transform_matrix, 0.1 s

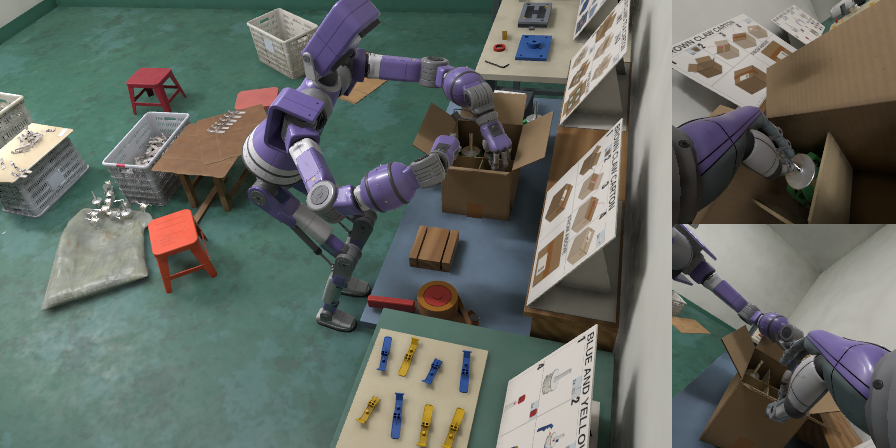R 532 -209 289, 5 53 -85, 9 84 53, 62, tips 15 9 124, 24 85 125, 6 85 125, -10 41 66. L 648 -65 161, 10 -9 -99, -64 76 -13, 2, tips 15 -36 125, 24 -52 125, 6 -54 126, -11 -43 56. Base. Camera 844 -1530 1326, -34 66 -67, 93 34 -14
right matrix: -0.995 0.086 0.048 0.532 0.099 0.841 0.531 -0.209 0.005 0.533 -0.846 0.289; gripper: 0.062; thumb: 0.015 0.009 0.124; index: 0.024 0.085 0.125; middle: 0.006 0.085 0.125; ring: -0.010 0.041 0.066
left matrix: -0.764 -0.638 0.098 0.648 -0.645 0.758 -0.093 -0.065 -0.015 -0.134 -0.991 0.161; gripper: 0.002; thumb: 0.015 -0.036 0.125; index: 0.024 -0.052 0.125; middle: 0.006 -0.054 0.126; ring: -0.011 -0.043 0.056
base: 0.000 0.000 0.000

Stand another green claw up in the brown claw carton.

right matrix: -0.995 0.086 0.048 0.533 0.099 0.841 0.531 -0.209 0.005 0.534 -0.846 0.289; gripper: 0.061; thumb: 0.015 0.008 0.124
left matrix: -0.764 -0.638 0.095 0.647 -0.645 0.759 -0.091 -0.065 -0.014 -0.131 -0.991 0.159; gripper: 0.005; thumb: 0.015 -0.034 0.125; index: 0.024 -0.055 0.125; middle: 0.006 -0.057 0.126
